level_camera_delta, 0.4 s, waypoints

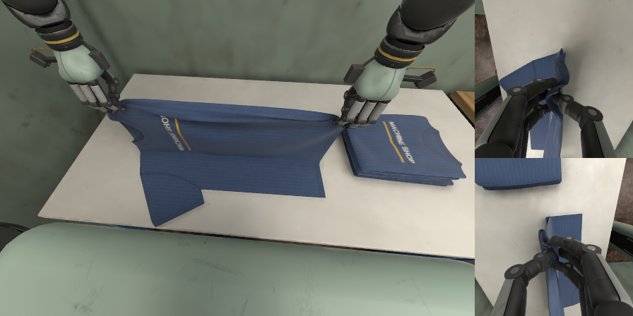R 271 313 310, 0 100 1, -9 1 -100, 1, tips 0 -6 142, 23 4 144, 0 13 147, -23 3 144. L -327 312 362, 0 100 0, 9 0 100, 2, tips 0 5 141, 23 -4 144, 0 -14 148, -23 -4 144. Base. Head 5 58. Camera 1356, 0 85 53, 100 0 0

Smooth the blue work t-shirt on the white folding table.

R500529498500500500499t500515491i500495497m500484494r500495498 L500529499500500500498t500485492i500507497m500518493r500507497 B500500500
